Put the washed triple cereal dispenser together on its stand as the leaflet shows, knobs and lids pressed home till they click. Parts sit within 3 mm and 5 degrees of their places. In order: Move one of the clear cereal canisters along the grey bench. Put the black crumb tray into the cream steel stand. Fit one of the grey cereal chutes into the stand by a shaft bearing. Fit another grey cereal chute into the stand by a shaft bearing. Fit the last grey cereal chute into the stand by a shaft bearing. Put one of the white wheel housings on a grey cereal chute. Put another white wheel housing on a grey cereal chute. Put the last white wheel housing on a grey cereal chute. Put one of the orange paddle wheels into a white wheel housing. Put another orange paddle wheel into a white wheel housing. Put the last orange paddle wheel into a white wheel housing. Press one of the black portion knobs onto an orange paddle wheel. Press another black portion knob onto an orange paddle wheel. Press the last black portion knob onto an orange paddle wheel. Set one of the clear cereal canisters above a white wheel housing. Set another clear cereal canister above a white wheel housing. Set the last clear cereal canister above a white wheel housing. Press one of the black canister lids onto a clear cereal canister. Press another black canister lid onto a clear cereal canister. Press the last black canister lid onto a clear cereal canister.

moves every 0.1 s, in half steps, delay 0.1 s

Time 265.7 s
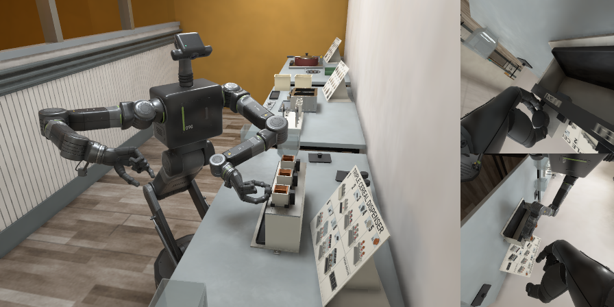C523 R430617488570551450558498581029t515517624i515578626m506544574r490540565l478539559e338588552 L526654526597497478519457588031t515478624i524432626m506432625r490457556l478458551e545621599

Lt500502500i500498500m500498500
Lt500505500i500494500m500494500r500501501l500501501
Lt500507500i500490500m500491500r500501502l500501504
Lt500505500r500502506l500501503
Li499496500r500501504l501501505
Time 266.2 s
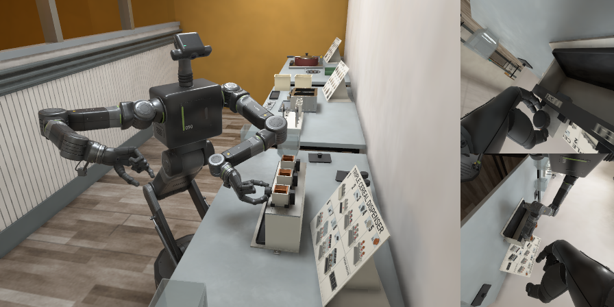C523 R430617488570551450559499581029t515517624i515578626m506544574r490540565l478539559e338589552 L525654526597497478519457588043t515483624i524426626m506425625r490458557l478459552e544621599

Lr500501507l501501504
Ll501501504
Lr500501503
Lr500500501
Lr500500501l500500501
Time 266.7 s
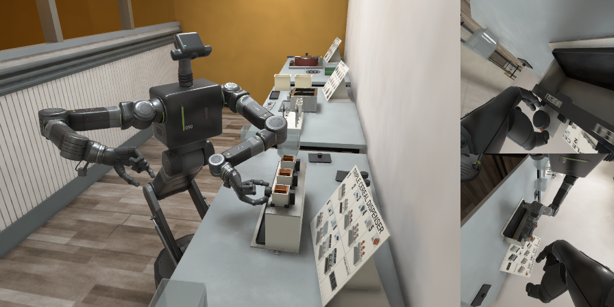C523 R430617488570551450558498581029t515517624i515578626m506544574r490540565l478539559e338589552 L525654526597497478519457588049t515486624i523421626m506421625r490460566l479461559e544621599

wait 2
L484498505i500499500e487498491
L463498513499498502500e475502484
L440490528495496506500e463508480
L426480543494492511500
L444474543493490512500
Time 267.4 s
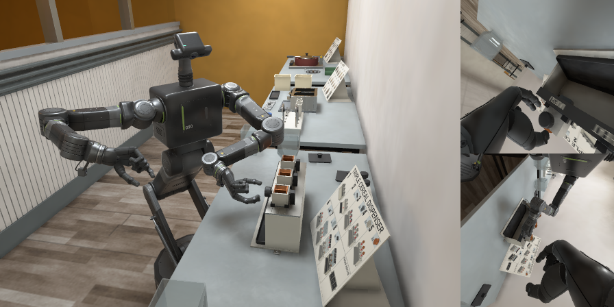C523 R430617488570551450558498581029t515517624i515578626m506544574r490540565l478539559e338588552 L517653530598499480518459590050t515486624i523421626m506421625r490460566l479461560e540622596

L473474537493490512500e487524501
L489476532492492514500e491564523
L486476529492494514500e468628551
L496470536492488514500e443652567
L504460552489480519500m501499500e419642570
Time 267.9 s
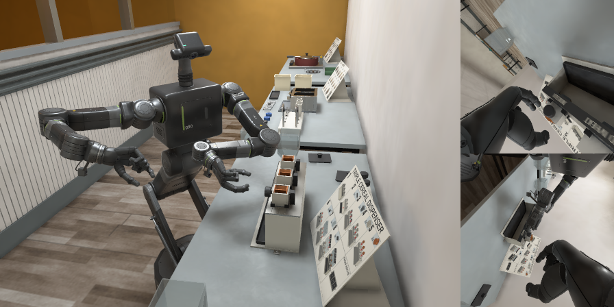C523 R430617488570551450558499581029t515517624i515578626m506544574r490540565l478539559e338588552 L509648538598511486517467593050t515486624i523421626m506421625r490460566l479461560e535636600

L511452563485476524500e409612562
L520454567483476527500e414584553
L534462562484476528500e429558542
L547470557484478528500e449540532
L558476553481478529500e464528528
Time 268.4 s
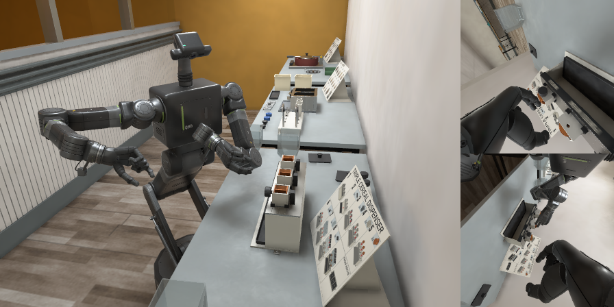C523 R429616488570550450558498581029t515517624i515578626m506544574r490540565l478539559e338588552 L514638554594534503504482598050t515486624i523421626m507420625r490460566l479461560e515662615

L568480553481476529500e478520523
L576484549484476528500e489514519
L584490547484478528500e498508516
L590492546484478528500
L593494546484478528500
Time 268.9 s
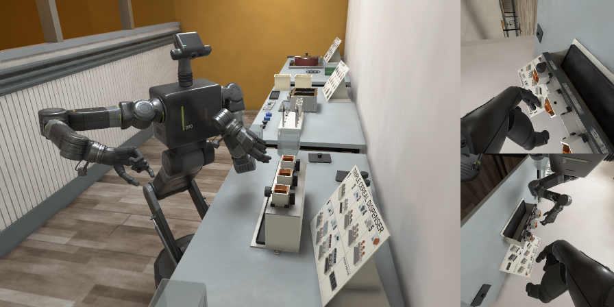C523 R430616488570550450558498581029t515517624i515578626m506544574r490540565l478539559e338588552 L532635567580558513487496599050t515486624i523421626m507420625r490460566l479461560e510668621

L594494544483476530500
L596496546483476530500
L598496545483478530500e510492490
L603500546484478528500
L608504542484478528500
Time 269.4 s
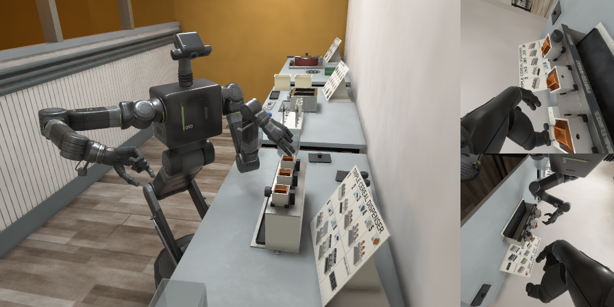C523 R430617488570551450558499581029t515517624i515578626m506544574r490540565l478539559e338588552 L555636579559579517468504594050t515486624i523421626m507420625r490460566l479461560e514667622

L612508540484478528500e558484503
L619512538484480528500e574484517
L620518536485480527500e584484534
L617522529488482523500e583486549
L615526523487484521500e582486560
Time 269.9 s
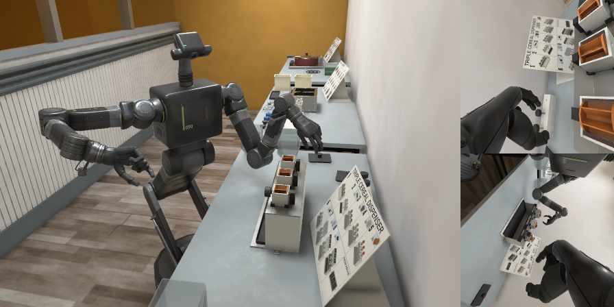C523 R430616488570551450558499581029t515517624i515578626m506544574r490540565l478539559e338588552 L586640589532594514448505585050t515486624i523421626m507420625r490460566l479461560e533663627

L616530518489484519500e566484549
L617534517490486517500
L614536514490488517500
L615536513489488514500
L617538514489486514500
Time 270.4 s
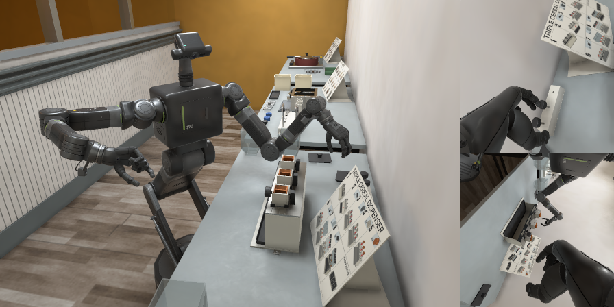C523 R430617488570551450558498581029t515517624i515578626m506544574r490540565l478539559e338588552 L612648593515598508438503579050t515486624i523421626m507420625r490460566l479461560e545658633

L617538514491486516500
L609542513491488516500
L598554512493490512500
L573562509494492508500
L539556504
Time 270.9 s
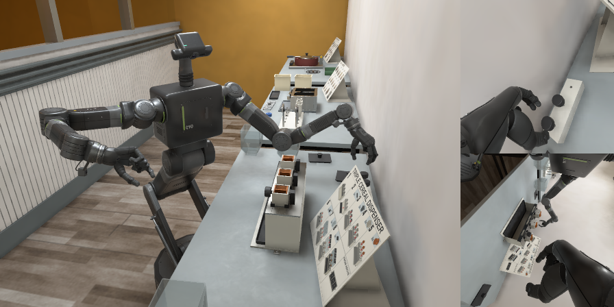C523 R430617488570551450558499581029t515517624i515578626m506544574r490540565l478539559e338588552 L638660596500600501430500571050t515486624i523421626m507420625r490460566l479461560e557647635

L516542502500498500500
L502522501
hold
hold
hold
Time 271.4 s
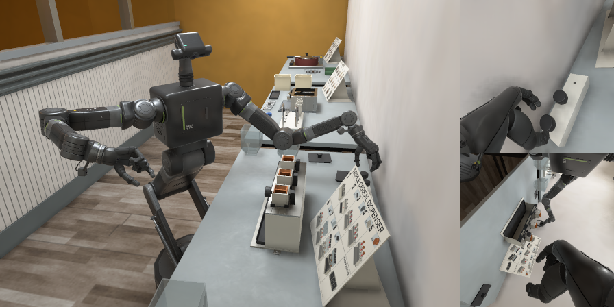C523 R430617488570551450558499581029t515517624i515578626m506544574r490540565l478539559e338588552 L642667597500600500429500570050t515486624i523421626m507420625r490460566l479461560e558646636

hold
hold
hold
L500500500
L498500499
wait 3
L500506507498500499500
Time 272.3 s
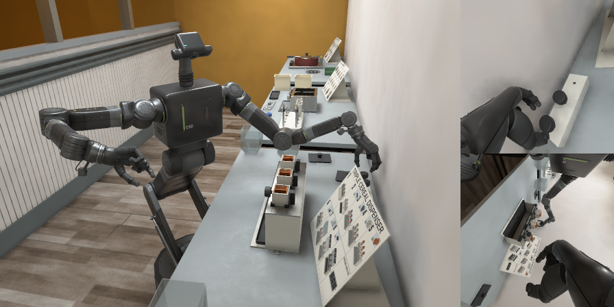C523 R430617488570551450558499581029t515517624i515578626m506544574r490540565l478539559e338588552 L641667596500600500429500570050t515486624i523421626m507420625r490460566l479461560e558646636

L501514513
L500528510
L501536506
L499536502
L500526503
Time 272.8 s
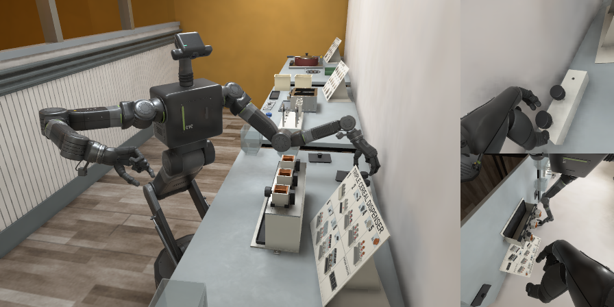C523 R430617488570551450558499581029t515517624i515578626m506544574r490540565l478539559e338588552 L641673598500600500429500570050t515486624i523421626m507420625r490460566l479461560e556649637

L499514502
L502504501
hold
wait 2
L499498502t500495500i500505500m500505500
hold
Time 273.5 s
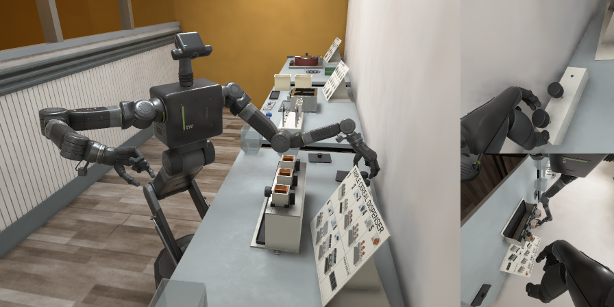C523 R430617488570551450558499581029t515517624i515578626m506544574r490540565l478539559e338588552 L641676598500600500429500570050t515486624i523421626m507420625r490460566l479461560e556650638

Lt500495500i500506500m500505500
Lt500496500i500506500m500505500
Lt500496500i500506500m500505500
Li500506500m500505500
Lt500496500i500506500m500505500
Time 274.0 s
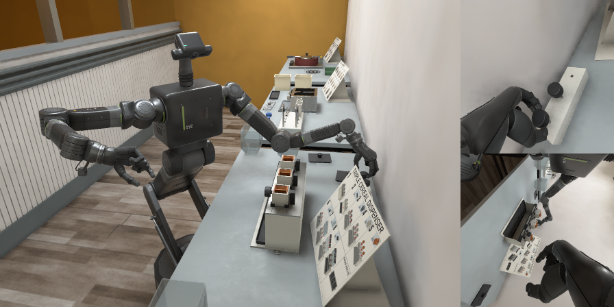C523 R430617488570551450558499581029t515517624i515578626m506544574r490540565l478539559e338588552 L641676598500600500429500570035t515479624i523430626m507429625r490460566l479461560e556650638

Lt500501500i500501500m500505500
Lt500499500i500503500m500501500
Lt501488498i499507498m499505498r500500499l500500499
Lt502477494i499512496m499509496r500500497l501500497
hold
Lt502478494i498512496m500510496r500500497l501500497
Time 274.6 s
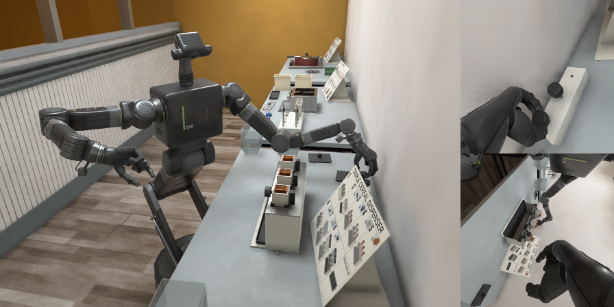C523 R430617488570551450558499581029t515517624i515578626m506544574r490540565l478539559e338588552 L641676598500600500429500570029t515477624i524433625m506433625r490460564l479461558e555650638

Lr500500497l501500497
Lt502478494i498513497r500500497
Lt502477494r500500497l500500498
Lm500511496r500500497l500500498
L502496501t502476493
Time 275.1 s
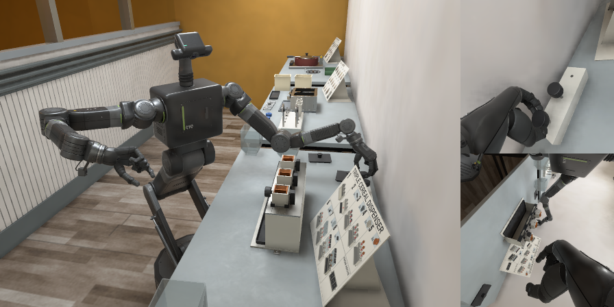C523 R430617488570551450558499581029t515517624i515578626m506544574r490540565l478539559e338588552 L641676598500600500429500570029t515477624i524434626m506433625r490460560l479461554e555650638

L502482501t502475493i498514496r500499498l500499498
L500464503m499512496
L499446502t502474492r499499498
L499436502t503473492r499499499l500499499e511478486
L500432500
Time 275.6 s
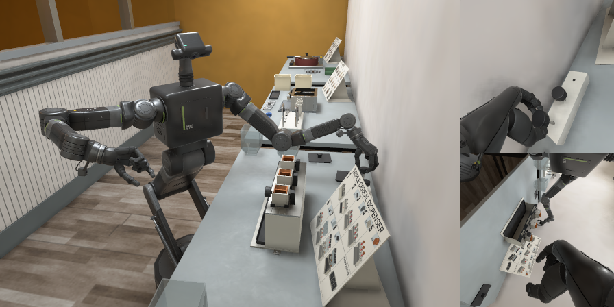C523 R430616488570551450558499581029t515517624i515578626m506544574r490540565l478539559e338588552 L641667598500600500429500570028t515477624i524434626m506433625r490459557l479460551e557647637

L496430499501502498500t503472491i497515495m500513495r500498499
L486430499505504496500l500499500
L471432496506508495500t503471491
L444430491513516489500i498516495
L421428486518522486500
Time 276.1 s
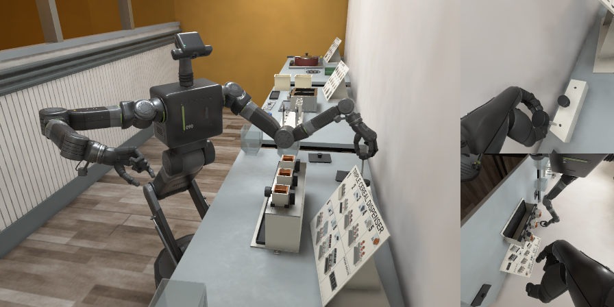C523 R430617488570551450558499581029t515517624i515578626m506544574r490540565l478539559e338588552 L637651597504600503432500573028t515477624i524434626m506433625r490457556l478458551e559643635

L407428484523526482500
L405430484524528481500
L402434485526528482500
L405440487523528482500e501498496
L419452488518524486500e536484552
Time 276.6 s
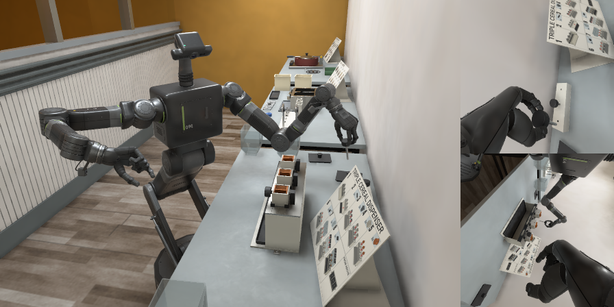C523 R430617488570551450558499581029t515517624i515578626m506544574r490540565l478539559e338588552 L614633593523595520450494586028t515477624i525434626m507433625r490457556l478458551e556646632

L434468491516518489500e559468588
L445480497516514492500e560454591
L439480495514518491500e549444571
L421476489517522487500e551426562
L405478487521526485500e550410550
